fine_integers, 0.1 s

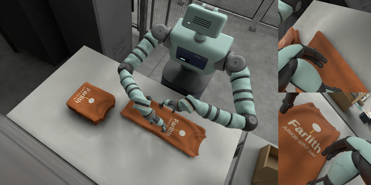R 553 21 58, 0 0 -100, 0 100 0, 56, tips 12 5 105, 18 73 106, 4 74 106. L 428 21 58, -1 0 -100, -1 100 0, 56, tips 13 -5 104, 18 -74 105, 3 -73 105. Base. Camera 947 128 1028, -46 -27 -85, -52 85 2
55262,2066,5787,9,-31389,32,5577,1241,502,10463,1798,7307,10553,356,7372,10555,42754,2063,5797,107,-31338,56,5609,1275,-479,10421,1780,-7372,10512,337,-7324,10543,0,0,0

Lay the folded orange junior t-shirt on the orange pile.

55217,2034,4880,19,-31390,38,5567,1246,477,10460,1795,7328,10552,360,7392,10557,42712,2102,4885,110,-31347,50,5599,1280,-471,10421,1776,-7401,10507,341,-7269,10545,7,-1,-5
